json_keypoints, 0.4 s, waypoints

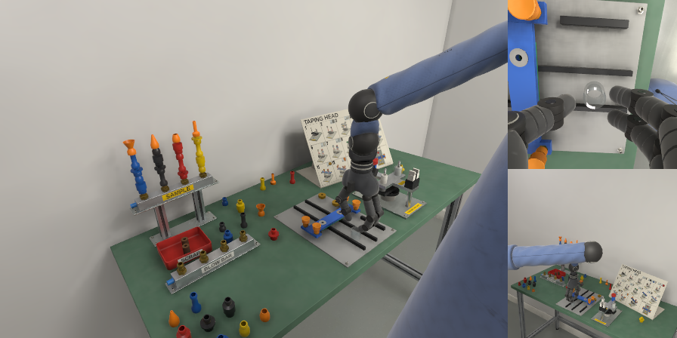R 634 -282 922, 0 -1 -100, -97 -23 0, 38, tips 0 -31 177, 15 29 178, -15 29 178. Base. Camera 40 272 1495, 84 -32 -44, -39 -92 -7
{"arm": {"points": [634.3, -281.0, 1041.6, 662.1, -275.2, 921.5, 606.1, -288.4, 921.7], "thumb": [0.0, -31.0, 177.1], "index": [15.2, 28.6, 177.9], "middle": [-15.2, 29.4, 178.3]}, "base": [0.0, 0.0, 0.000]}

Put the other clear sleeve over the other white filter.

{"arm": {"points": [632.2, -279.2, 1040.2, 660.1, -272.9, 920.2, 604.1, -286.1, 920.3], "thumb": [0.0, -31.1, 177.1], "index": [15.2, 28.5, 177.9], "middle": [-15.2, 30.4, 178.3]}, "base": [0.0, 0.1, 0.000]}
